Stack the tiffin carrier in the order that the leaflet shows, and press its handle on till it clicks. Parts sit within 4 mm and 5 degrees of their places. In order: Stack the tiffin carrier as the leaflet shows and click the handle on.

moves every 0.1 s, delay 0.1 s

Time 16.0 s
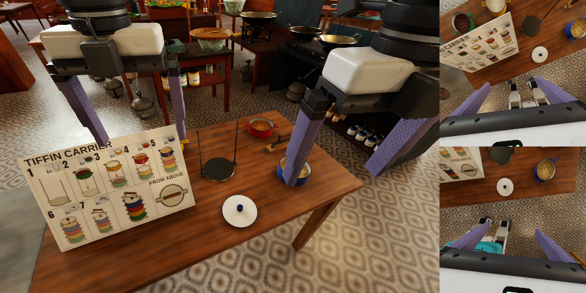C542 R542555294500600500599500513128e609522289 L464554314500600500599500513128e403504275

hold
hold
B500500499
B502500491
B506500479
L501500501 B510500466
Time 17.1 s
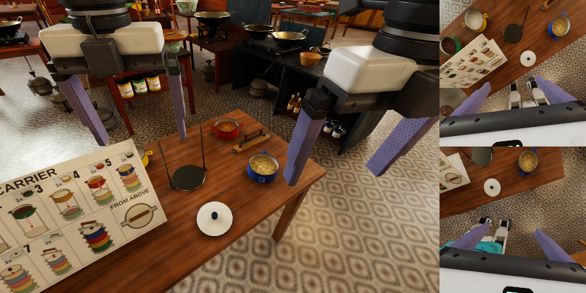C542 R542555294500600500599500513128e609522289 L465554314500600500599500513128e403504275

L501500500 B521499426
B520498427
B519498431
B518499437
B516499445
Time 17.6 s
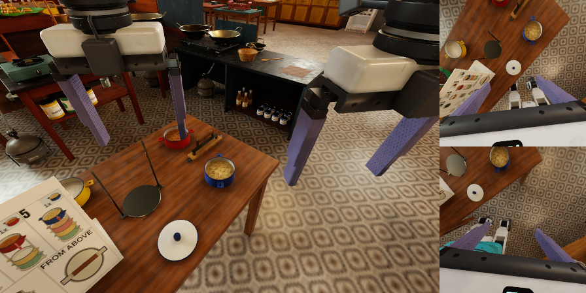C543 R542555294500600500599500513128e607522290 L465554314500600500599500513128e401504272

B513499454
B510500465
B506500478
L498500499 B502500491
R499500500
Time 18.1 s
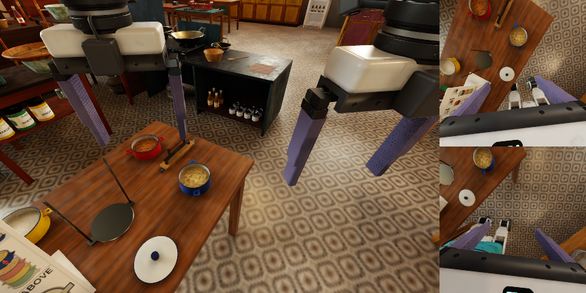C543 R542555294500600500599500513128e609522289 L465554314500600500599500513128e403504274

hold
hold
R500500500 L500500500
hold
hold
L487503495500496500500
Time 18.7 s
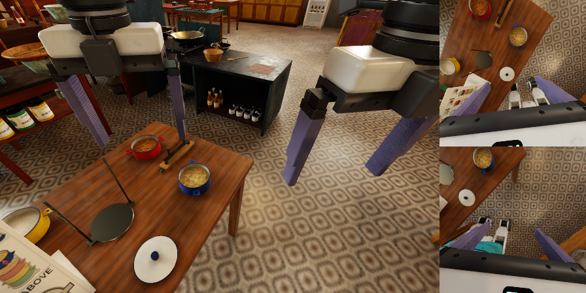C543 R542555294500600500599500513128e609522289 L464554314500600500599500513128e403504275

L473507490500491500500
L461509485500487500500
L454510482500485500500
L451511481499485500500
L451512481499484500500e465512465
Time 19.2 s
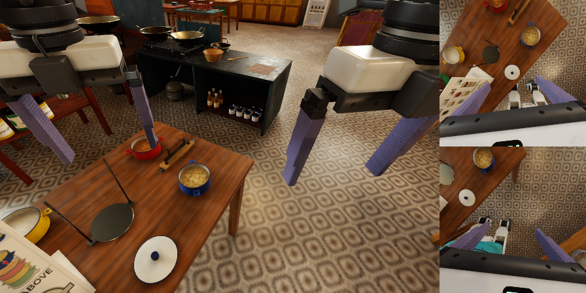C543 R542555294500600500599500513128e609522289 L449557308500600501595500531128e388508266

L451512481499484500500e468512462
L451511481500484501500e471515461
L451511481500484501500e475517461
L451511481499485500500e479517461
L451511481499485500500
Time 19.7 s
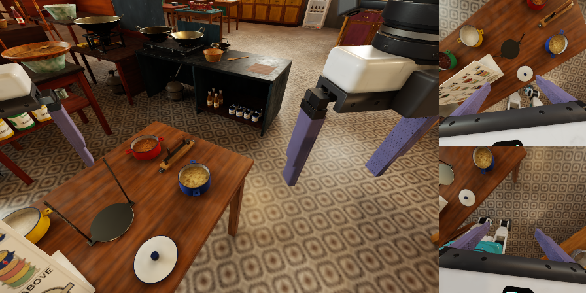C542 R542555294500600500599500513128e609522289 L421564297500600501581499558128e371517244

L451511481499484501500
L451512481499484501500
L451512481500484501500
L451511481500484501500
L451511481499484501500
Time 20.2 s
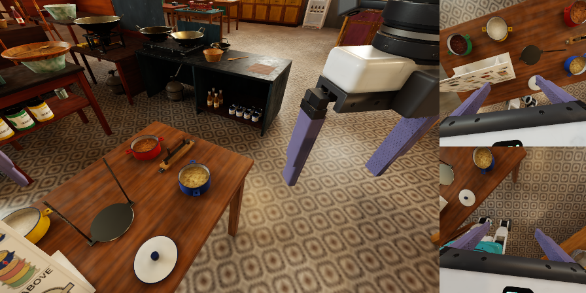C543 R542555294500600500599500513128e609522289 L394570287501600500560499580128e363528222

L452512482500484501500
L452513482500484501500
L453514482500484500500
L454516482500484500500
L454517482500483501500
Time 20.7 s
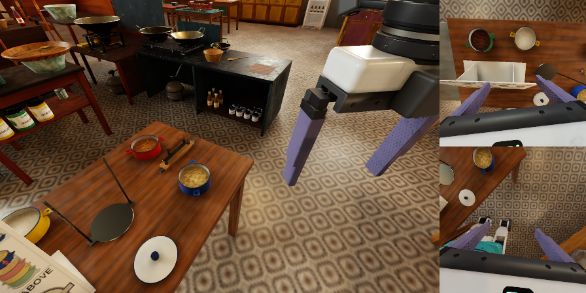C542 R542555294500600500599500513128e609522289 L367578276501600500532499595128e363536205

L455518483499483501500e503509486
L457520484499483501500e503508489
L458522485500483501500e503506490
L460523485501483501500e502504492
L462525486500483501500
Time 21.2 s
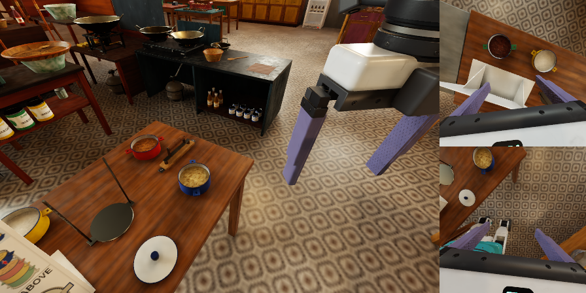C543 R542555294500600500599500513128e609521289 L344587268501600500503500600128e364540198

L465527487500483501500
L468529489500484501500
L471531489500484501500
L474533491500484501500
L478535493500484501500
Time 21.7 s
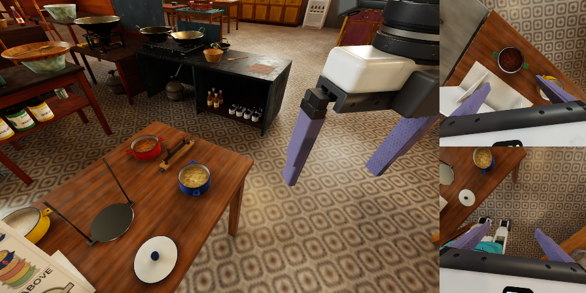C542 R542555294500600500599500513128e609522289 L323604259501600500468501595128e365540197

L481538494500484501500
L486541495501485501500
L490540497501486501500
L495531499500490501500
L499520500500495501500
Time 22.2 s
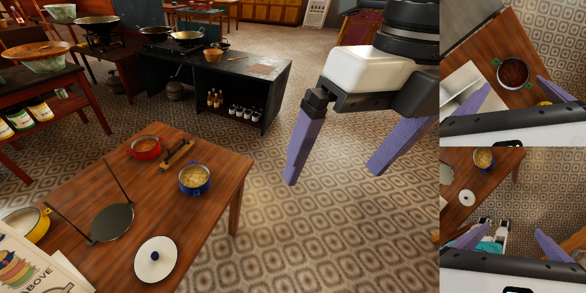C543 R542555294500600500599500513128e609522289 L314623256501600500444500583128e363539203

L500512500
L500508500501499500500
L500505500
L500503500
hold
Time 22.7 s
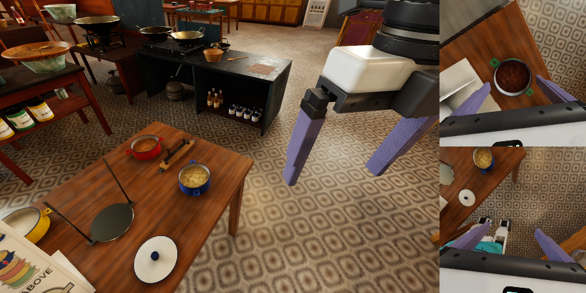C543 R542555294500600500599500513128e609522289 L313633256500600500437500578128e363539205

hold
hold
L500508500499501500500
L499517500499503500500
L499521500
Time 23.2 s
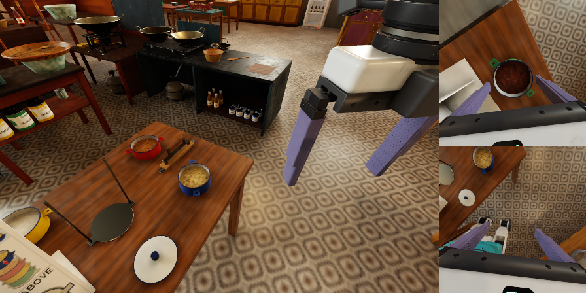C542 R542555294500600500599500513128e609522289 L313634256500600500438500578128e363539207

L500521500
L500519500
L500516500
L500510500
hold
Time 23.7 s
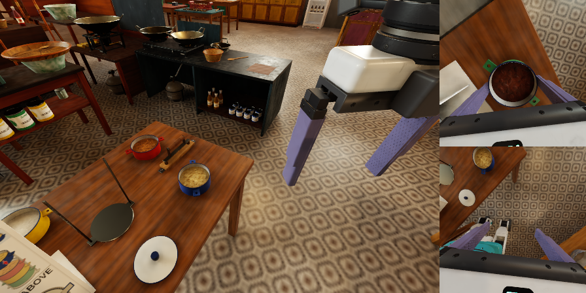C543 R542555294500600500599500513128e609522289 L313646255500600499439501579128e362540214

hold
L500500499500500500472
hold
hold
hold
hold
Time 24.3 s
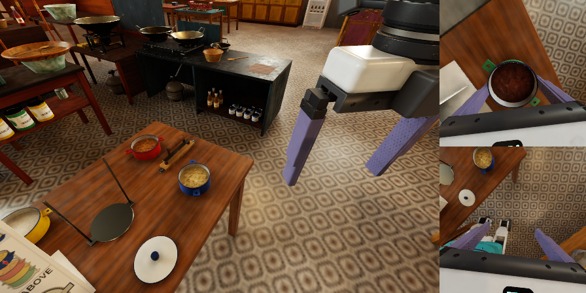C543 R542555294500600500599500513128e609522289 L313646255500600499439501579123e362540214

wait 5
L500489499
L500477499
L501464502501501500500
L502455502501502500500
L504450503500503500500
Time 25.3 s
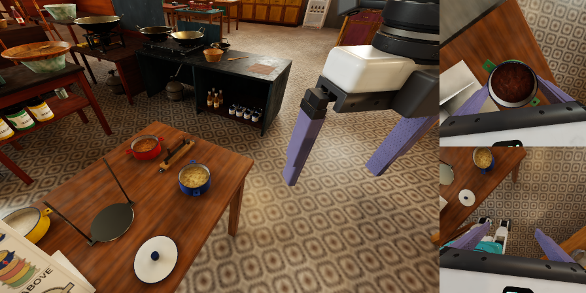C543 R542555294500600500599500513128e609522289 L314635255500600500440500580123e363539208

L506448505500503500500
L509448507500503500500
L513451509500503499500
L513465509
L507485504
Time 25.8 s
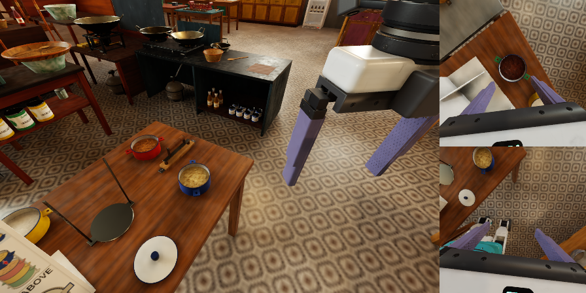C542 R542555294500600500599500513128e609522289 L318607259500600500445499583100e364538199

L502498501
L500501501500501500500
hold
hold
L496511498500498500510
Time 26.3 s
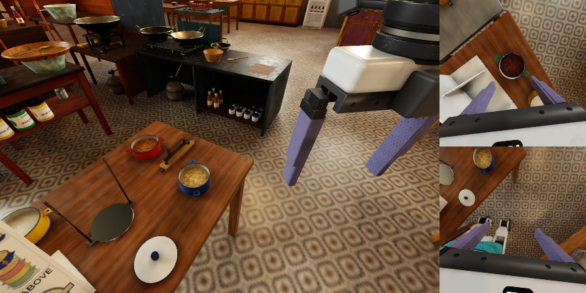C543 R542555294500600500599500513128e609522289 L319605260500600500445500584100e364538199

L491523496500495500524
L489533495500493500500
L488539494500492500527
L492540495500492500500
L496536498500494500513
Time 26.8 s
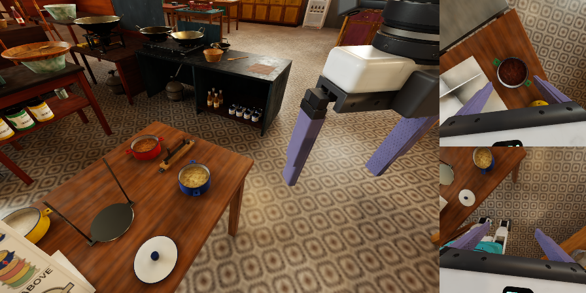C543 R542555294500600500599500513128e609522289 L314621257500600499436500577125e363538202

L498526500501496500500
L500516500501498501500
L500510499500499501500
L500506500500499500500
L500504501
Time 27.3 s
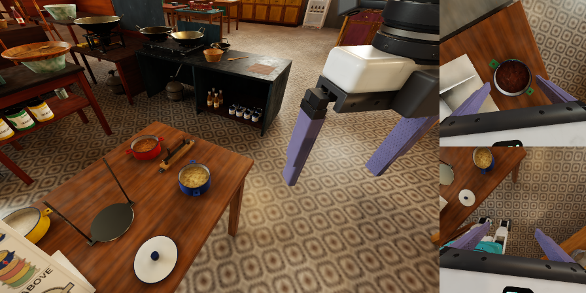C542 R542555294500600500599500513128e609522289 L314632257500600500432500573128e363538206

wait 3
L500500500
hold
hold
L501508499500499500500
L501517498
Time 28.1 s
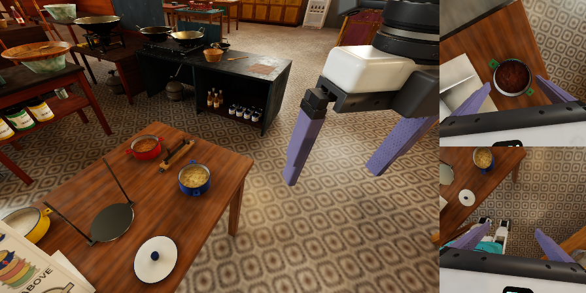C543 R542555294500600500599500513128e609522289 L314633257500600500431500573128e363538207

L500521499500499500500
L500521499
L500519500
L499516500
L499509501
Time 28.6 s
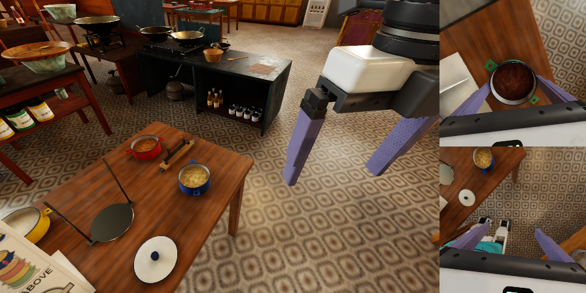C542 R542555294500600500599500513128e609522289 L314644256500600500430500572128e362540212

L500503500
hold
L500500499500500500472
hold
L500500500
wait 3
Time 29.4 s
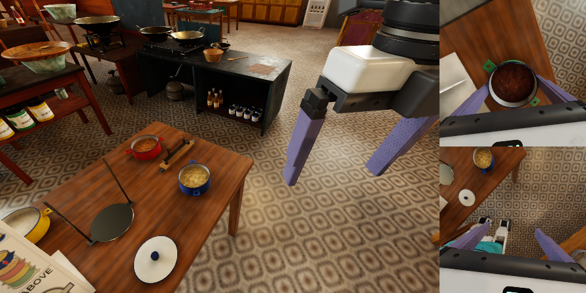C543 R542555294500600500599500513128e609522289 L314646256500600500430500572128e362540214

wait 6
L500500501
hold
hold
L500489500
L500477500
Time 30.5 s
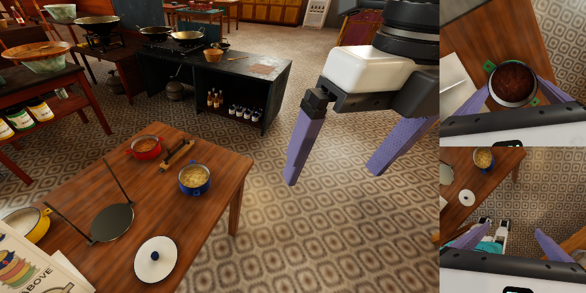C542 R542555294500600500599500513128e609522289 L314646257500600500430500572123e362540214

L501465501501501500500
L502456502500503500500
L504450503500503500500
L506448505500503499500
L510448506500504499500e503501487
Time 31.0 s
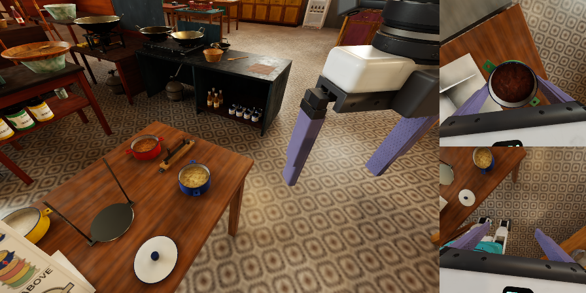C543 R542555294500600500599500513128e609522289 L315623257500600500433500574123e363538203

L513449509500505500500e503502491
L517451512500505500500e502501497
L521453516500505499500e500499502
L525456519500504500500
L529460521500504500500
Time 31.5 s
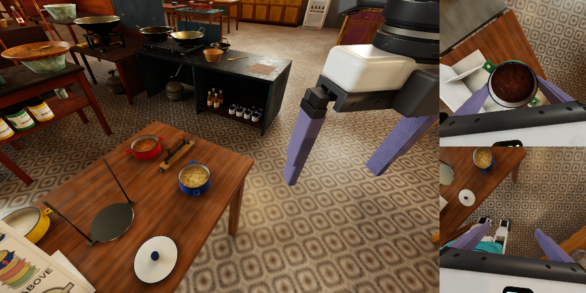C542 R542555294500600500599500513128e609521289 L324596263500600500440500580123e364538200

L533465523500505499500
L536469525500505499500
L539474528500505500500
L540479529500505500500
L541483529501504499500
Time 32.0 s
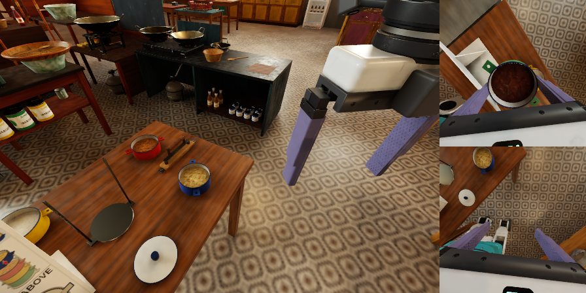C543 R542555294500600500599500513128e609521289 L343579277499600500447500585123e363535207

L542487529501504499500
L543490530500504500500
L543492530500504500500e502490527
L542493530500504499500e503489526
L541494529500503499500e505488530
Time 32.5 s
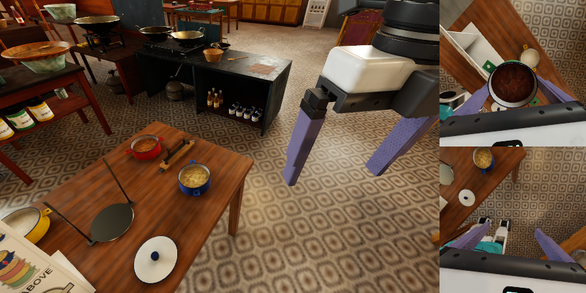C543 R542555294500600500599500513128e609522289 L367574294500600500454500589123e363531221

L541496528500503500500
L540497528501504500500
L539499527501504500500
L537500526500503500500
L536501525500503499500
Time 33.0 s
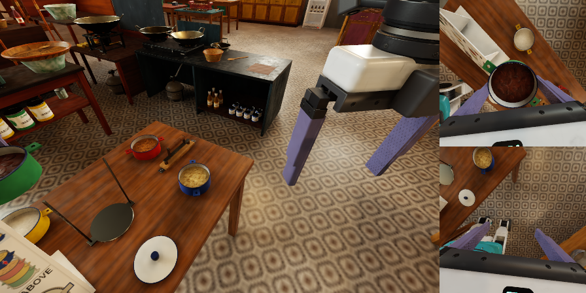C543 R542555294500600500599500513128e609522289 L389573309499600500459500591123e367526238

L535504524501504499500
L532508523501504500500
L528512520501503500500
L518513513500502500500
L509512506500502500500
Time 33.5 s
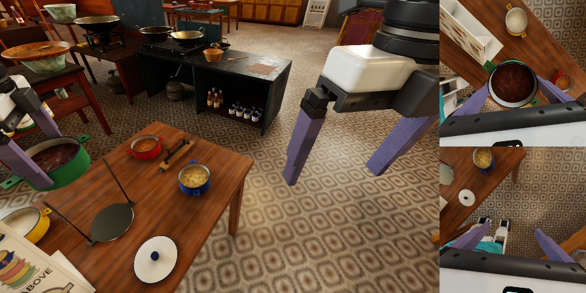C543 R542555294500600500599500513128e609521289 L405577321500600500465500594123e374525254

L504509502
L502505501
L501502501
L501501500
hold
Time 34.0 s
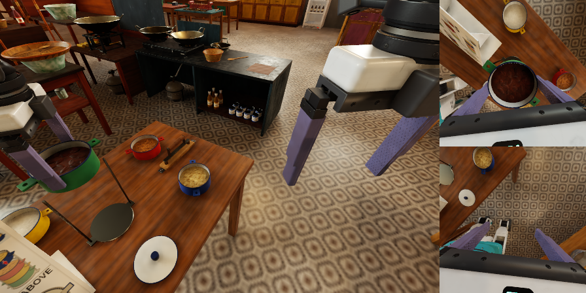C543 R542555294500600500599500513128e609522289 L408582323500600500466500594123e375526256

L500499500
hold
hold
L500508499500501500500
L500518498e497504496
L499521498e497504496
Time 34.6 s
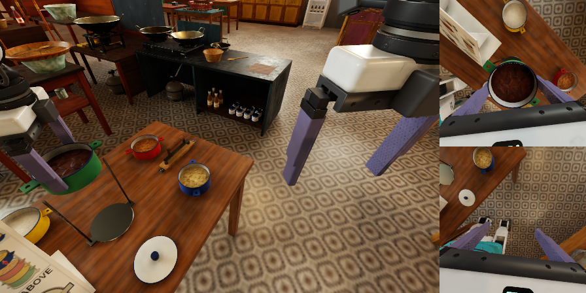C543 R542555294500600500599500513128e609522289 L408585323500600500467500594123e375527256

L500519499
L501518500
L500516500
L500513500
L500513500
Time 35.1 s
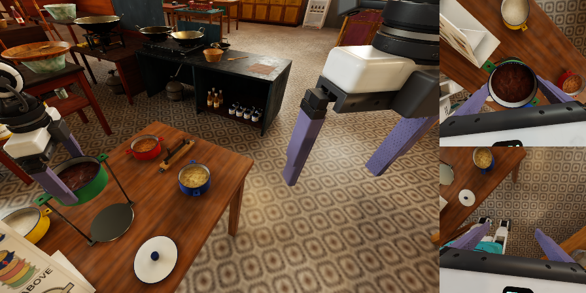C543 R542555294500600500599500513128e609522289 L408596322500600500467500594123e374531255

L500520500
L500529500
L500537499
L500542500
L501544500
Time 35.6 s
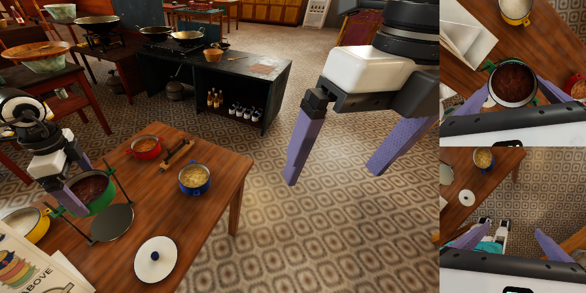C543 R542555294500600500599500513128e609522289 L408613322500600500467500594123e374536255

L501544500
L500544500e504514504
L500542499e505514505
L500535500e505512505
L500526500
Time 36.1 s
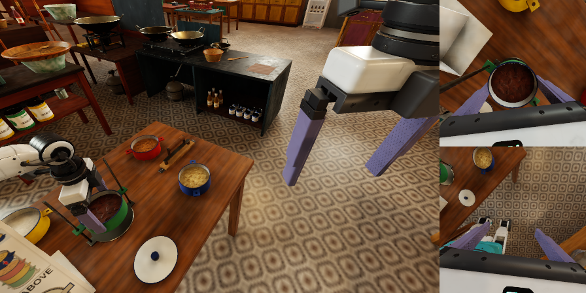C543 R542555294500600500599500513128e609522289 L408638322500600500467500594123e376545258

L500516500
L500509499
L500503500
L500500500
hold
hold
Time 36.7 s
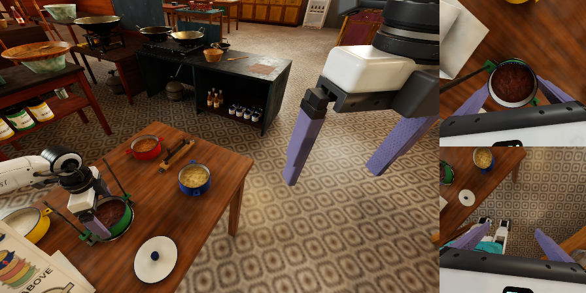C543 R542555294500600500599500513128e609522289 L408644322500600500467500595123e378549259

L500501500500500500510
hold
hold
hold
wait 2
L500489499
